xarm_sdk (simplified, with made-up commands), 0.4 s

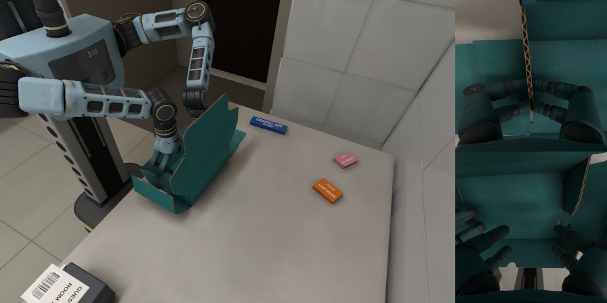R 476 -41 81, 3 5 -100, -2 -100 -5, 61, tips 19 -38 120, 19 39 120, -19 40 121, -19 -39 120. L 507 122 2, 29 -1 -96, -2 -100 1, 0, tips 19 6 106, 19 -7 103, -19 -5 107, -19 5 107. Base. Camera 865 -425 684, -33 61 -72, 86 51 4
right.set_servo_cartesian([475.8, -41.4, 81.5, -177.2, -1.5, -1.4])
right.set_gripper_position(466)
right.move_thumb(18.6, -38.2, 119.8)
right.move_index(18.6, 39.3, 120.1)
right.move_middle(-18.6, 40.4, 120.7)
right.move_ring(-18.6, -39.4, 120.1)
left.set_servo_cartesian([507.1, 122.1, 1.9, 179.7, -16.6, -1.3])
left.set_gripper_position(0)
left.move_thumb(18.6, 5.5, 106.3)
left.move_index(18.6, -6.6, 103.1)
left.move_middle(-18.6, -4.9, 106.5)
left.move_ring(-18.6, 4.8, 106.6)
base.move(0.0, 0.0, 0.0)

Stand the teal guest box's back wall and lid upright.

right.set_servo_cartesian([490.2, -99.6, 148.5, -161.9, -7.6, -2.1])
right.set_gripper_position(437)
right.move_thumb(18.6, -37.4, 119.5)
right.move_index(18.6, 37.5, 119.3)
right.move_middle(-18.6, 37.0, 119.1)
right.move_ring(-18.6, -36.7, 118.4)
left.set_servo_cartesian([507.7, 123.1, -10.1, 179.9, -15.2, -1.5])
left.set_gripper_position(4)
left.move_thumb(18.6, -5.1, 99.5)
left.move_index(18.6, 8.1, 95.3)
left.move_middle(-18.6, 9.1, 94.3)
left.move_ring(-18.6, -9.3, 94.3)
base.move(-0.1, 0.1, 0.0)
